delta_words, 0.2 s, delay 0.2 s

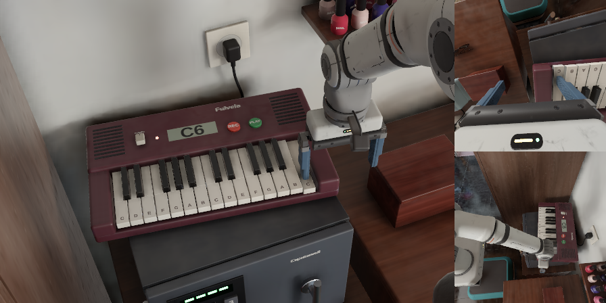R 135 790 696, -1 100 0, -98 -1 -19, 110. Camera 836, -5 73 68, 100 7 0

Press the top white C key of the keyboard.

R right 1 up 52 near 5 tipright 1 open 1
